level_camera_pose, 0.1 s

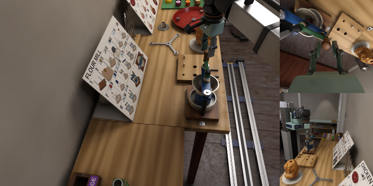R 208 549 660, 0 100 -4, -36 3 93, 36. Camera 779, -8 76 64, 99 11 0
R552637415500600496464503593036

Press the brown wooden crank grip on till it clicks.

R552634415500600499464501593036
